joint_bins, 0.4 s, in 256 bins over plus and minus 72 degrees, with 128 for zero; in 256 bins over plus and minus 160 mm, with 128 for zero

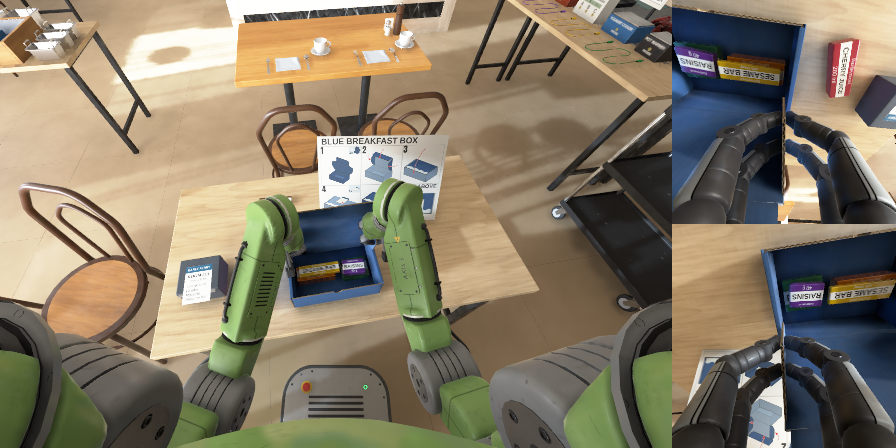R joints -15 -22 54 91 128 134 50, 476 -104 194, 29 4 -96, -7 100 2, 0, tips 19 -7 146, 18 5 145, -18 6 146, -18 -6 145. L joints -17 -34 61 94 120 135 68, 436 128 196, 29 7 -96, -27 96 -1, 0, tips 19 6 146, 18 -7 145, -18 -7 146, -18 6 145. Torso joints 773. Base. Head 0 57. Camera 103 0 827, 54 0 -84, 0 -100 0

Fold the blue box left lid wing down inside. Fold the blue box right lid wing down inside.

123 105 88 171 162 47 176 1 128 128 128 128 128 128 128 128 128 128 128 128 101 112 84 165 133 63 193 0 128 128 128 128 128 128 128 127 129 128 128 128 128 128 128 128 128 128
